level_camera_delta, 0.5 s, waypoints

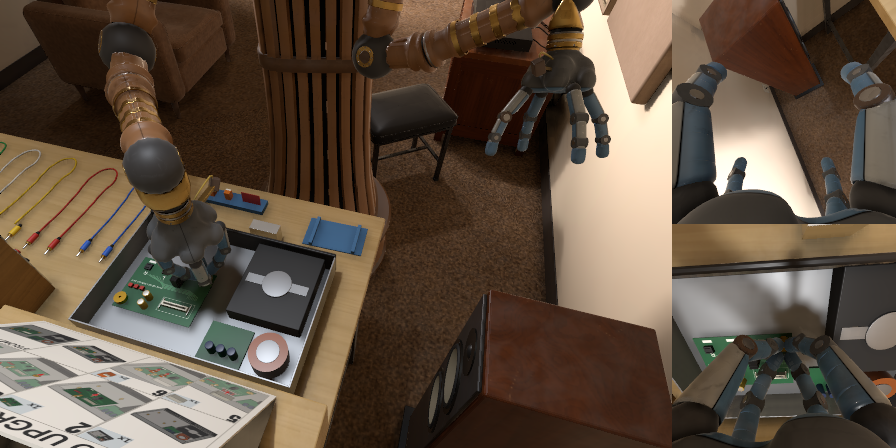R -263 684 430, 0 100 0, 43 0 -90, 8, tips 0 -14 179, 14 0 179, 0 14 179, -14 0 179. L 423 524 616, -1 82 -58, -100 0 2, 195, tips 0 110 179, 110 0 179, 0 -110 179, -110 0 179. Base. Camera 753, 0 78 63, 100 0 0

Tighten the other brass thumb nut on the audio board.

R500500500500377500501t500500500i500499500m500500500r500500500 L500500500
